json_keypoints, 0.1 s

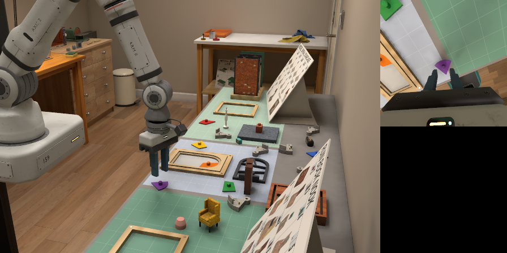R 484 40 55, 0 0 -100, -38 -93 0, 30. Base. Camera 848 -931 580, -25 90 -36, 96 27 0
{"arm": {"points": [483.8, 40.0, 174.5, 493.2, 63.2, 54.4, 474.1, 16.5, 54.6]}, "base": [0.0, 0.0, 0.000]}

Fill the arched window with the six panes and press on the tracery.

{"arm": {"points": [484.1, 39.1, 164.3, 493.6, 62.2, 44.2, 474.4, 15.6, 44.3]}}
